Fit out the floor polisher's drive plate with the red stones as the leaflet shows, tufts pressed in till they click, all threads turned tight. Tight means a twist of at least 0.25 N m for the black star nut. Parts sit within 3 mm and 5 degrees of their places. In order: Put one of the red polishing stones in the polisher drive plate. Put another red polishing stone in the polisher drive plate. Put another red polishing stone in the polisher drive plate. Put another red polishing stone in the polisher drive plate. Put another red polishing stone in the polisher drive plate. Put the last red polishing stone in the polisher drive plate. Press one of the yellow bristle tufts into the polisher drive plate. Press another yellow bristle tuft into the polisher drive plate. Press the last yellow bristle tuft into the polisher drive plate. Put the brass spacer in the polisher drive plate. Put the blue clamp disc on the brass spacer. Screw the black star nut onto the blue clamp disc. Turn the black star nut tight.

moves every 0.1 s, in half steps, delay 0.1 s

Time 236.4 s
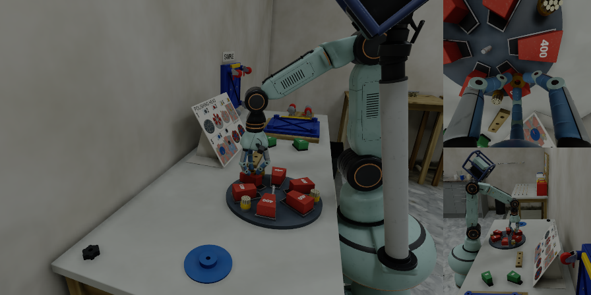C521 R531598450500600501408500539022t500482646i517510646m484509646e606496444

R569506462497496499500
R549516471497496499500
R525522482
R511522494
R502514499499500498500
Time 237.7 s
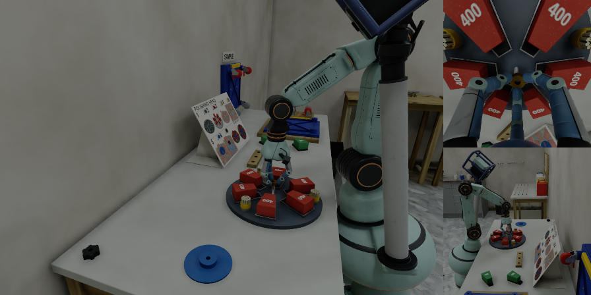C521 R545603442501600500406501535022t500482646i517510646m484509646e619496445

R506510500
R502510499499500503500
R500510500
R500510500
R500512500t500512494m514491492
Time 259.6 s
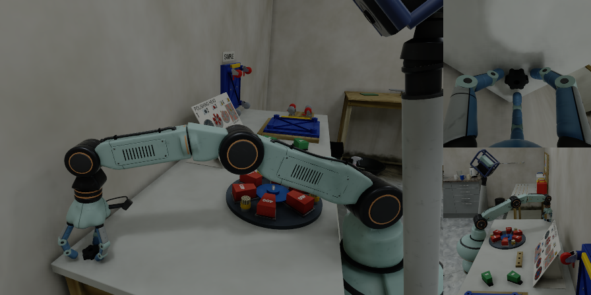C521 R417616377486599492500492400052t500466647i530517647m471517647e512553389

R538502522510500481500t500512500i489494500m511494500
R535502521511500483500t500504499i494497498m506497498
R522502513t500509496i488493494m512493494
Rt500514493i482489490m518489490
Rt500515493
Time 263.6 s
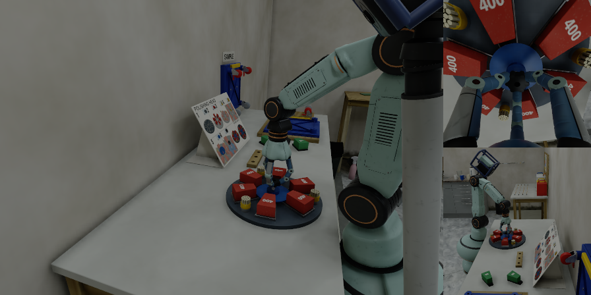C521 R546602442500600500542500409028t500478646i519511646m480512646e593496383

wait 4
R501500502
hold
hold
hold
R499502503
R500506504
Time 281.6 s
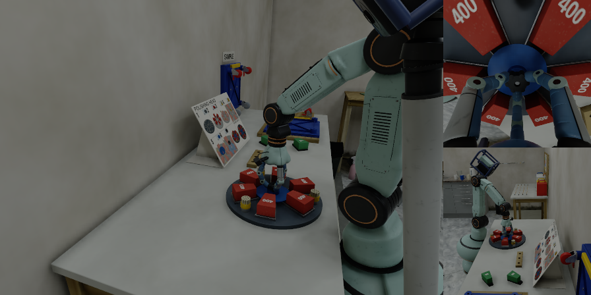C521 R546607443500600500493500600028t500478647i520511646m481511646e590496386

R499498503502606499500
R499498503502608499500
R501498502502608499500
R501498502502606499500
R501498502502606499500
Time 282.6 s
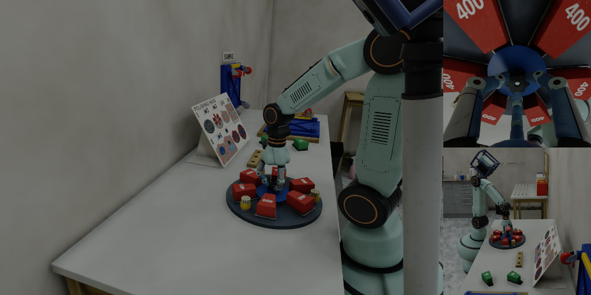C521 R546607443500600500593500464028t500479647i519511646m481511647e590496386

R501496502502562499500
R501496502500522500500
hold
hold
Rt500516493i483490492m518488490
R501498502500496500500t500505498i494496498m506496497
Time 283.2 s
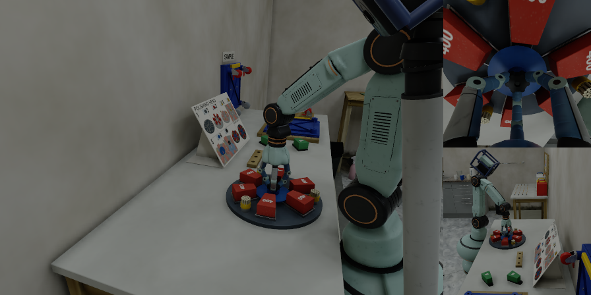C521 R546607443500600500573500432028t500479647i519511646m481511647e590496386

Rt500499500i501500500m499500500
R501498502500490500500t500497500i503501500m498501500
R500498500500454500500t500495500i504502500m496502500
R500498500500414500500t500489500i509505500m492505500
R500500500500396500500t500492500i510505500m492505499
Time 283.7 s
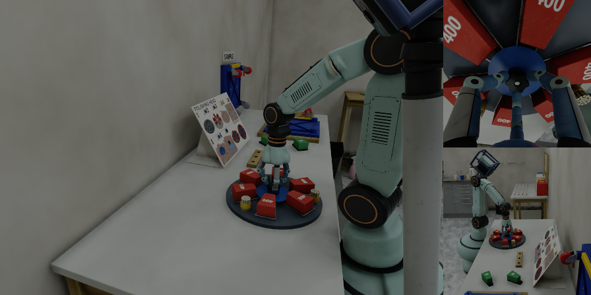C521 R546607443500600500588500452037t500474647i523514646m476513647e590496386

R500500500500394500500m494505499
R502500499500394500500i501500500m499502500
R502500499500396500500i498499500m501500500
R500500500498392501500m502499500
R500500500498392501500
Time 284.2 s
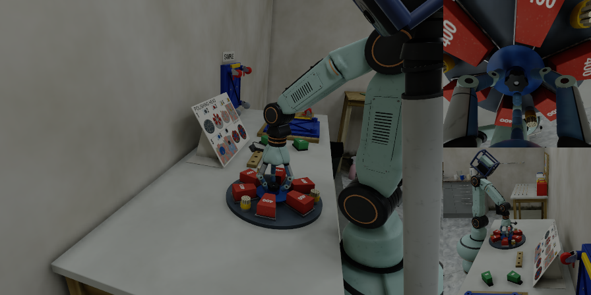C521 R546607443500600500588500548051t500468647i529517646m471517647e590496386

R500500500500394500500
R500500500500394500500
R500500500500394500500
R500500500498392501500
R500500500497394499500
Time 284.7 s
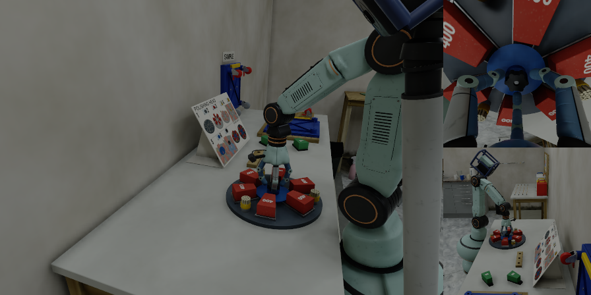C521 R546607443500600500506500600050t500468647i528516646m471517646e590496386

R500500500500394500500
R500500500500394500500
R500500500500394500500
R498500501498394501500
R500500500498392501500
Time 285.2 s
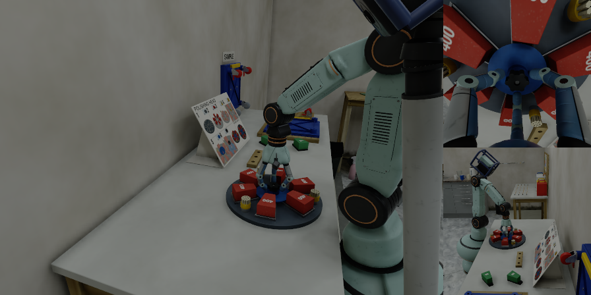C521 R546607443500600500419500558050t500468647i528516646m471517646e590496386

R500500500500394500500
R500500500500394500500
R500500500500394500500
R500500500500394500500
R500500500500392500500
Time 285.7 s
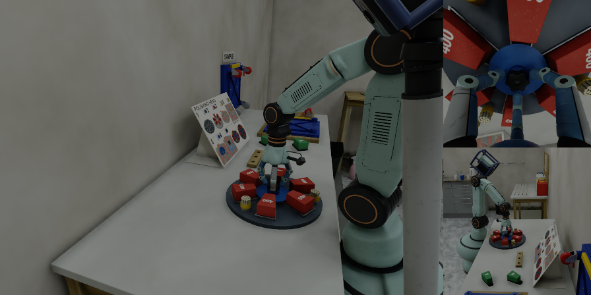C521 R546607443500600500407500463050t500468647i528516646m471517646e590496386

R500500500500394500500
R500500500500394500500
R500500500499402498500
R500500500499438498500
hold
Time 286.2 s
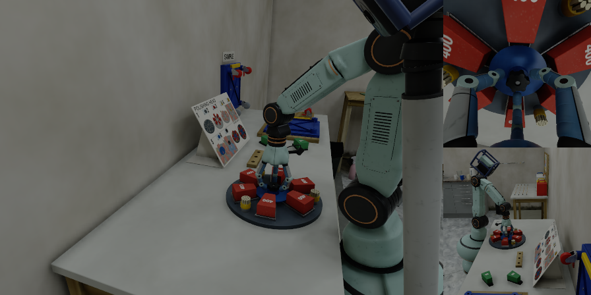C521 R546607443501600500476500403050t500468647i528516646m471517646e590496386

hold
hold
R500500500500502500500t500512500i490494500m510494500
R500502500500504500500
Rt500511500i490494500m510494500
R500500500500510500500t500505498i494496498m506496498
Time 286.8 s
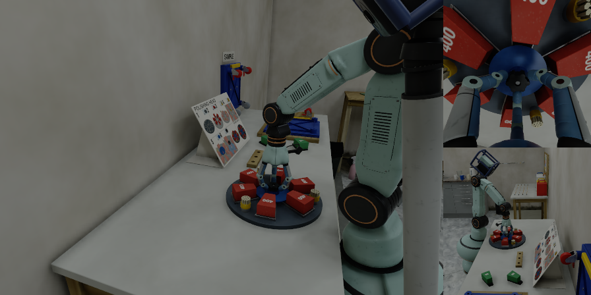C521 R546607443501600500479500402034t500476647i522513647m478513647e590496386

R500500500501546502500t500510495i487493493m513492493
R500500500501584502500t500516491i479489488m520488488
R500500500500602500500t500517492i479489488m520488488
R500498500500606500500t500518491i477488487m521487487
R500498500502606499500m521486487
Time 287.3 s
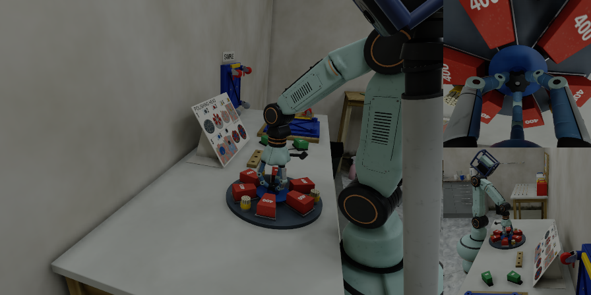C521 R546607443500600500431500427028t500479646i520511646m481512646e590496386

R500498500502606499500
R498498501500604500500
R498498501500606500500
R498498501500606500500
R498498501502606499500
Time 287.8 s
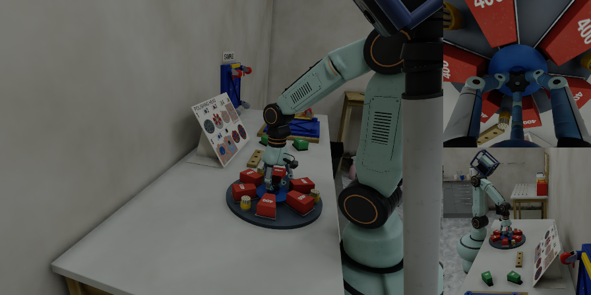C521 R546607443500600500402500519028t500479646i520511646m481511646e590496386

R499496503502608499500
R499496503502608499500
R499498503501606502500
R499496503503604501500
R501496502502606499500
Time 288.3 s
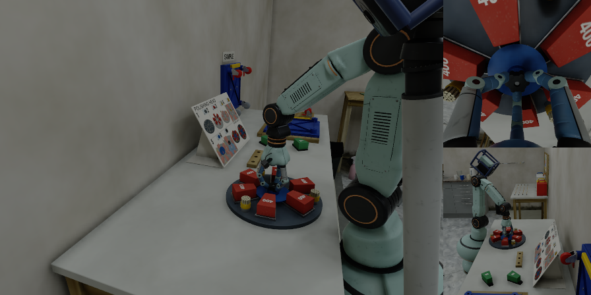C521 R546607443500600500463500593028t500478646i520510646m481511646e590496386

R499496503502606499500
R499496503502608499500
R501496502502606499500
R501496502500606500500
R501496502500606500500
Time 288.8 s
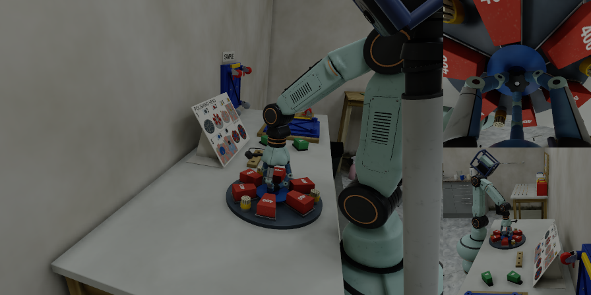C521 R546607443500600500559500581028t500478646i519510646m481511646e590496386

R501496502502606499500
R501496502502606499500
R501496502502606499500
R501496502502608499500
R501496502502606499500
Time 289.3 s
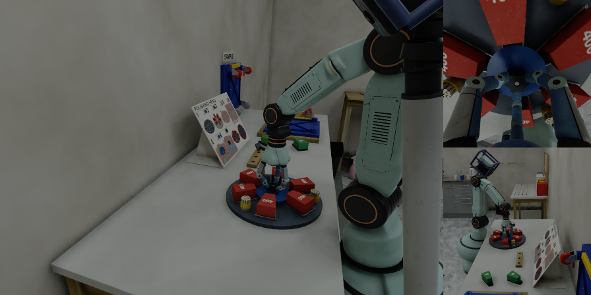C521 R546608443500600500600500494028t500478646i519511646m480511646e590496386

R501496502500598500500
R501496502500562500500
hold
hold
R501496502500500500500
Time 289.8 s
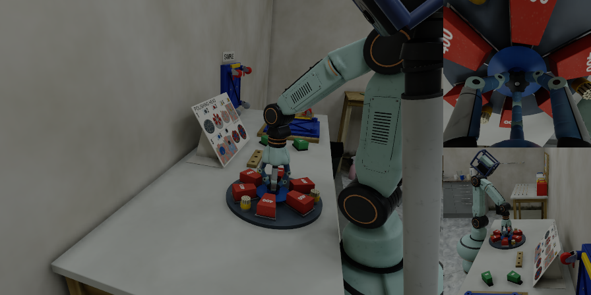C521 R546608443500600500574500433028t500478646i519511646m480511646e590496386

Rt500514494i484490491m516490491
R501496502500498500500t500505498i494496497m506496497
R500496500500494500500t500499500i501500500m499500500
R500496500t500497500i503502500m498501500
R501496502500492500500t500495500i504502500m496502500
R500498500500456500500t500491500i508504500m493505500
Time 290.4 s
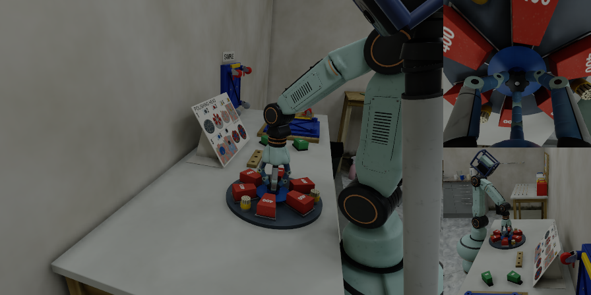C521 R546607443500600500576500435033t500476646i521512646m478512646e590496386

R500500500499414498500i506504500m493505500
R500502500499396498500m496503500
R500502500498394501500i501501500
R502500499498394501500
R502500499500394500500
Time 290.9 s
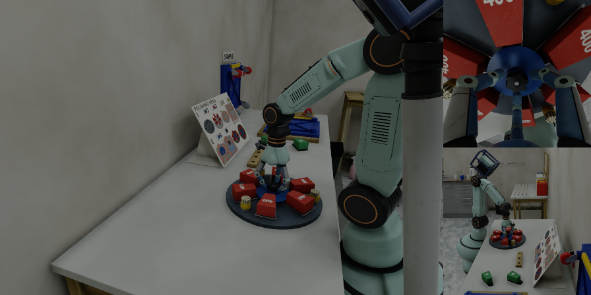C521 R546607443500600500599500512049t500467646i528516646m471517646e590496386

R500500500500394500500
R500500500498392501500
R500500500498392501500
R500500500498394501500
R500500500498394501500
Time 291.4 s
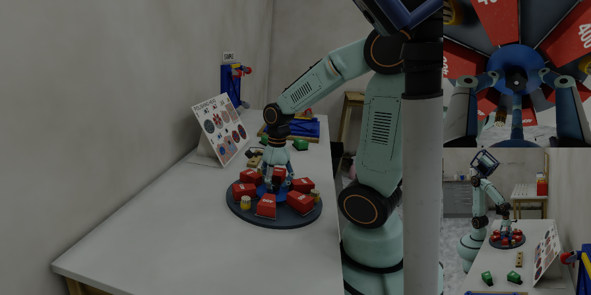C521 R546607443500600500543500590049t500467646i528516646m471517646e590496386

R500500500498392501500
R500500500500392500500
R500500500500394500500
R500500500498394501500
R498500501498394501500
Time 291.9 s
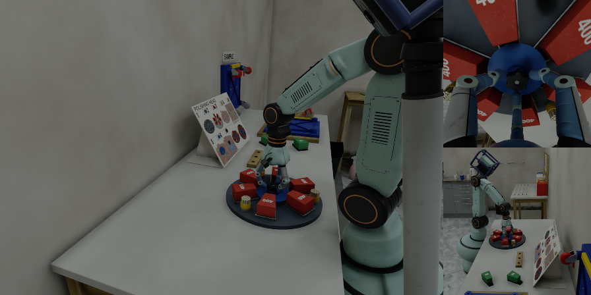C521 R546607443500600500447500585049t500467646i528516646m471517646e590496386

R498500501500394500500
R500500500500392500500
R502500499500394500500
R500500500498394501500
R500500500498394501500
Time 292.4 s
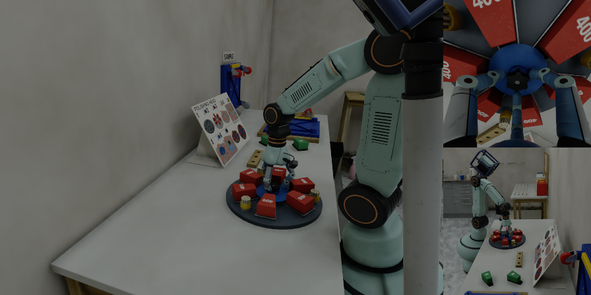C521 R546607443500600500400500500049t500467646i528516646m471517646e590496386

R500500500500394500500
R500498500500394500500
R500500500500394500500
R500500500500396500500
R500500500500400500500
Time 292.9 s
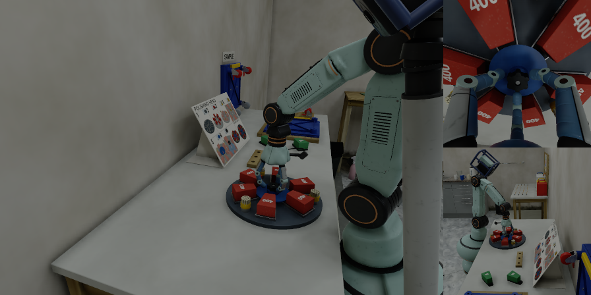C521 R546607443500600500446500416049t500467646i528516646m471517646e590496386

R500500500500438500500
R500500500500478500500
hold
hold
R500500500500504500500t500505500i496498500m505497500
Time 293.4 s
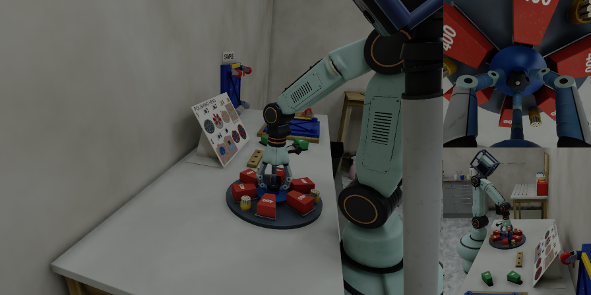C521 R546607443500600500481500402049t500467646i528516646m471517646e590496386

Rt500511500i491494500m510494500
R500500500500504500500t500511500i491494500m510494500
R500500500500510500500t500501500i499499500m502499500
R500500500500546500500t500506497i491495496m509495496
R500500500500584500500t500513494i482491491m517490491
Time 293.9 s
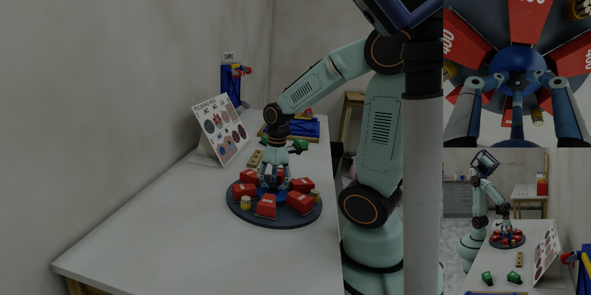C521 R546607443500600500472500404033t500476647i522512646m479513647e590496386

R500500500500602500500
R500500500502606499500t500513495i482490491m517489491
R500498500502608499500t500515493i480489489m519488489
R500498500500608500500t500516492i478488487m521487487
R501498502500606500500i478488488
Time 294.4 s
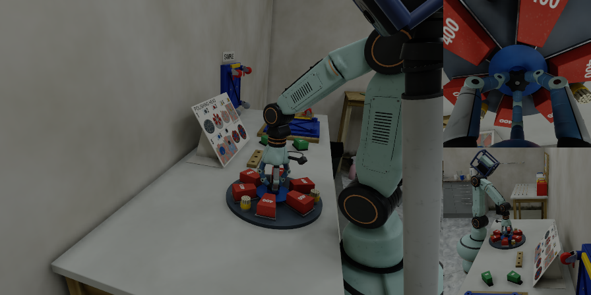C521 R546607443500600500405500469028t500478645i520511645m481512646e590496386

R499498503500608500500m521487488
R498498501500608500500m520487488
R500498500502606499500
R500498500502608499500
R501498502502608499500
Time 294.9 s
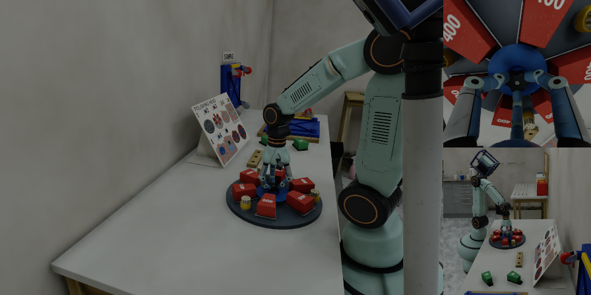C521 R546607443500600500423500564028t500478645i520510645m481511645e590496386

R501498502500608500500
R500498500502608499500
R500498500502608499500
R501498502502608499500
R501498502502606499500
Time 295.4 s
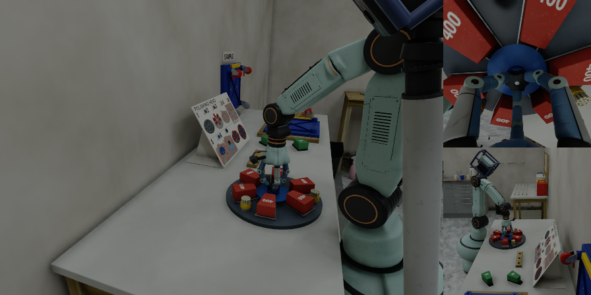C521 R546607443500600500514500599028t500478645i520510645m481511645e590496386

R500498500502604499500
R500498500500590500500
R501498502500576500500
R499498503502568499500t500515494i482490491m517490491
R499498503502562499500t500513495i485492493m515491493
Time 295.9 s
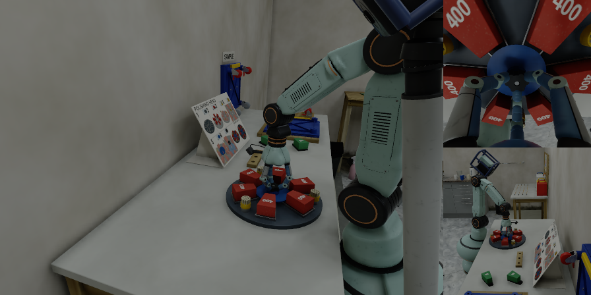C521 R546607443500600499584500554028t500478645i520510645m481511645e590496386

R499498503502546499500t500514494i482491491m517489491
R499498503500530500500t500516493i479490489m519487489
R499498503500522500500t500517492i478489488m520486488
R499498503500522500500
R499498503500520500500
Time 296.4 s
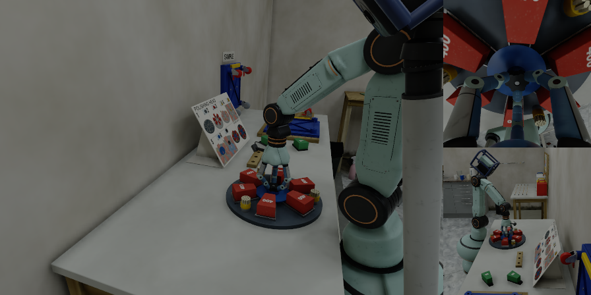C521 R546607443500600500597500522028t500478646i520510646m481512646e590496386

R499498503502520499500
R499498503502522499500
R499498503500522500500
R500498504500522500500
R500498504500520500500i477491487m518485488
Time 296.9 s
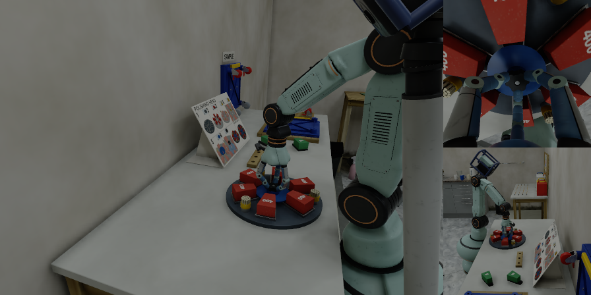C521 R546607442500600500600500503028t500478646i521509646m482512646e590496386

R500498504500516500500
R500498504500512500500
R500498504500508500500
R500498504502508499500i476491487m517484488
R500498504502508499500
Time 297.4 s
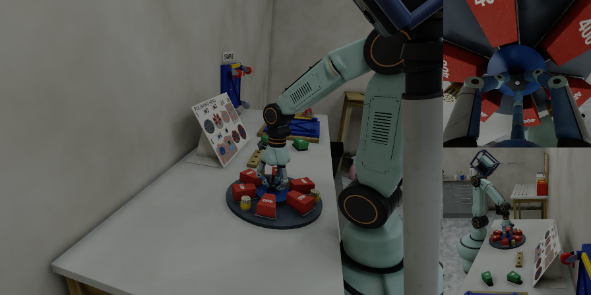C521 R546607442500600500600500492028t500478645i521509645m483513646e590496386

R500498504500508500500
R500498504500510500500i476492487m516483488
R500498504500510500500
R500498504500508500500
R500498504500508500500
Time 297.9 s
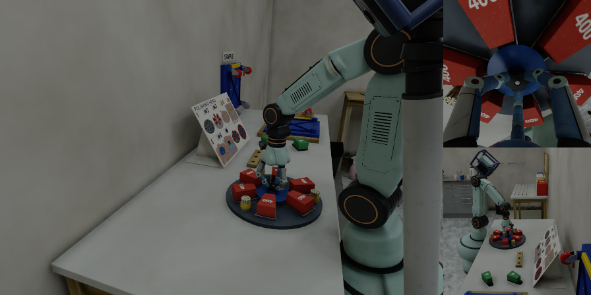C521 R546607442500600500599500486028t500478645i521509646m483513645e590496386

R500498504500510500500i475493487m515482488
R501498504500510500500
R501498504500510500500
R500498504502510499500
R500498504502510499500m515481489
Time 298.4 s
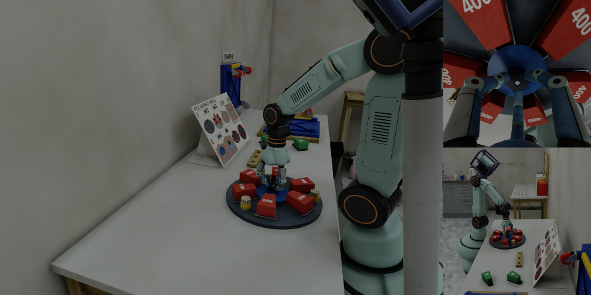C521 R546607442500600500598500479028t500478646i521509646m483513645e590496386

R501498504500510500500
R501498504500510500500
R500498504500510500500t501517492i474495487m514480489
R500498504500510500500
R501498504500510500500
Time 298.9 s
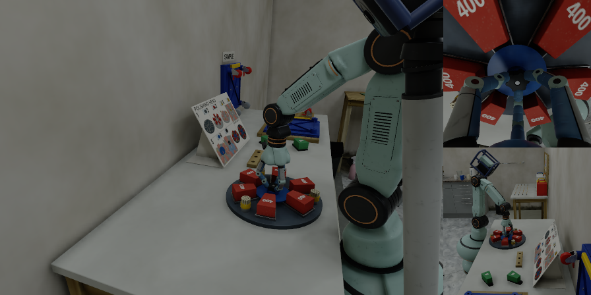C521 R546607442500600500596500473028t500478646i521509646m483513645e590496386

R501498504500510500500
R500498504500510500500
R500500500500498500500t501517492i473496487m513479488
hold
hold
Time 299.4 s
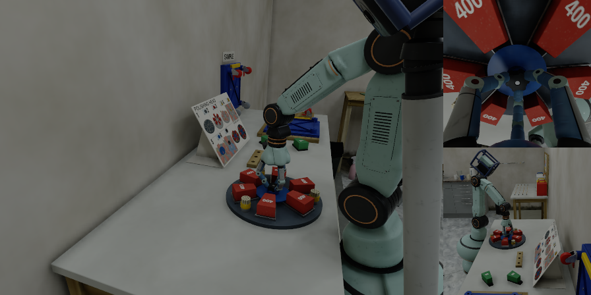C521 R546607442500600500596500473028t500478645i521509646m483512645e590496386

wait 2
Rt501510496i483497493m510490494
R500498500t500502499i497499499m501498499
Rt500498500i501501500m498501500
Rt500496500i503502500m497501500
Rt500492500i506505500m492503500
Rt500489500i508507500m488504500
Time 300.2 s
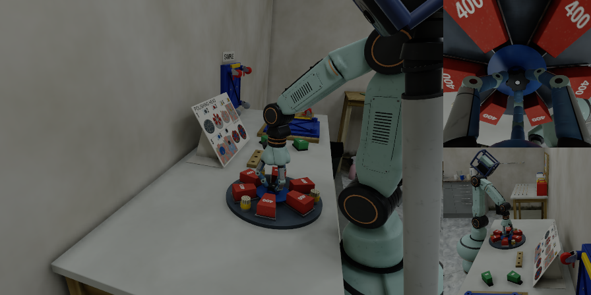C521 R546607442500600500596500472035t500474646i524510646m480514646e590496386

Rt500492501i506506501m490503501
Rt500496501i503503501m495502501
hold
Ri499501500
Rm500499500
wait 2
R500492500500498500500t500491500i508504500m492505500
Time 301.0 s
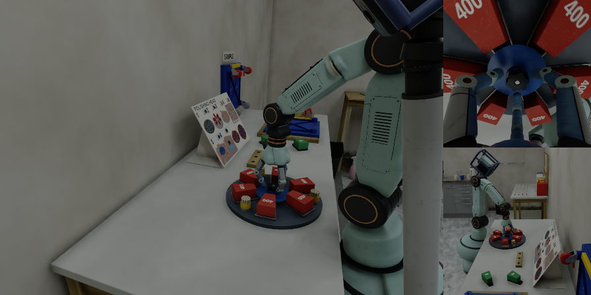C521 R546607442500600500596500471053t500465647i530518647m470517647e590496386

R500480500500496500500t500485500i514507500m487508500
R502458499501498502500
R505440496504500505500
R509420490510500509500i503502500
R512410487515500512500
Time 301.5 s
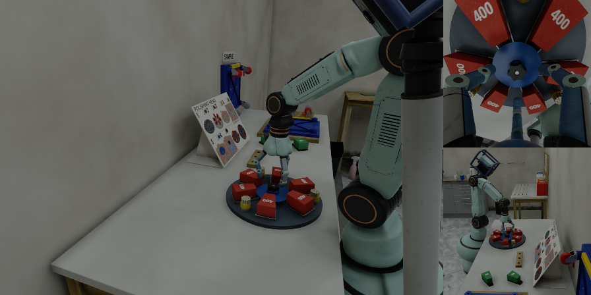C521 R546596442497600502596503473082t500451647i543524647m458525647e595496380

R517418483516500515500
R517432483517500517500
R512452487513500512500
R507472491509500507500
R503488497
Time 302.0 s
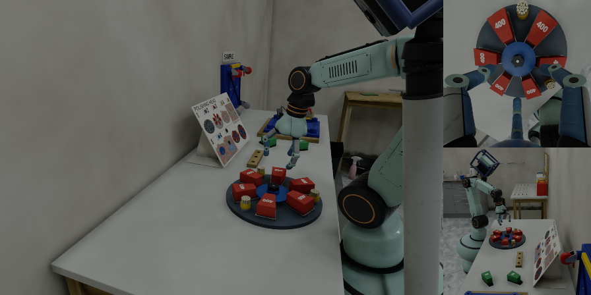C521 R550578438484597516595520475083t500450647i543525647m457525647e609502359

hold
hold
hold
hold
hold
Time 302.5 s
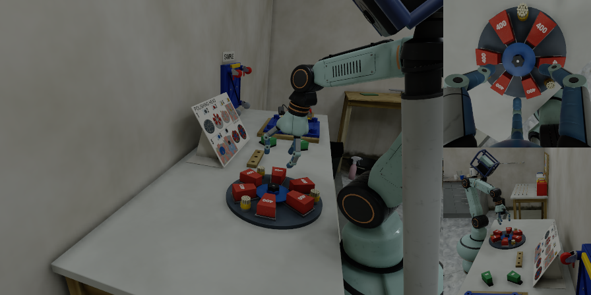C521 R550577438483597517595521475083t500450647i543525647m457525647e611503357

hold
hold
hold
hold
hold
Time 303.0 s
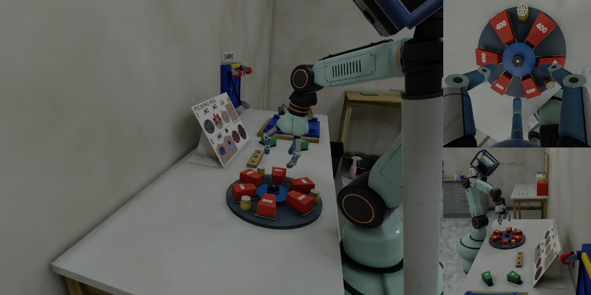C521 R550577438483597517595521475083t500450647i543525647m457525647e610503357

done
